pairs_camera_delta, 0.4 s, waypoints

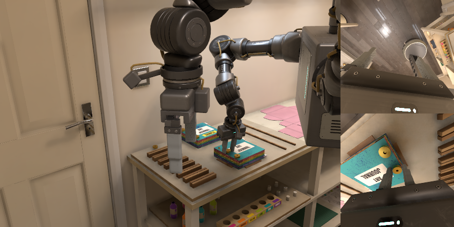R 249 154 1440, -4 84 54, -94 16 -32, 28. L 25 64 604, 4 93 35, 25 -35 90, 110. Base. Camera 1521, -4 -93 -35

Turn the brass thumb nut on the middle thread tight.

R: position x=+0 y=+1 z=+1 rotation rx=-1.5 ry=+0.2 rz=-0.4 grip=+10 | L: position x=+0 y=+0 z=+0 | base forward=+0 left=+0 turn_left=+0.0
